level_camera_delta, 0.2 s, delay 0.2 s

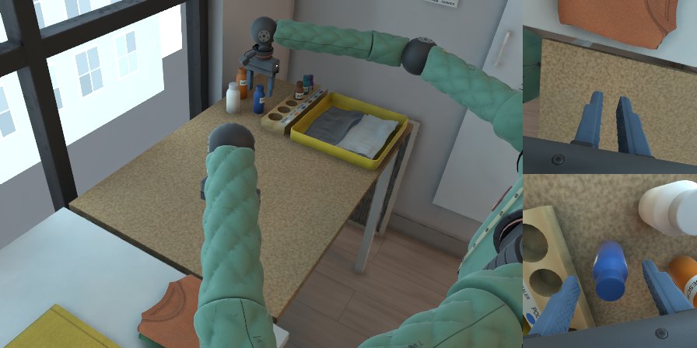R 43 794 1478, 0 100 0, -85 0 52, 68. L -23 709 713, 0 100 0, -85 0 52, 16. Base. Camera 1661, 4 62 79, 100 -6 0

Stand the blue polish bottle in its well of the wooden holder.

R499523499 L500500500 B500500500
